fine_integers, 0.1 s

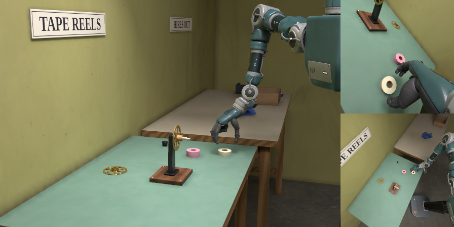R 248 -456 63, -2 0 -100, 100 -4 -2, 68, tips 15 5 124, 24 88 125, 6 88 125, -10 40 66, -22 39 60. Base. Camera 762 1197 541, -16 -97 -21, -99 16 0
24799,-45553,6347,-22548,-21710,184,6803,1489,513,12411,2425,8835,12538,602,8797,12529,-978,4036,6595,-2171,3880,5956,0,0,0

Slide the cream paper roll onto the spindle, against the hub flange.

25329,-45352,5535,-22547,-21711,180,6837,1458,488,12402,2422,8854,12537,599,8815,12531,-985,4058,6526,-2152,3882,5961,5,5,-1
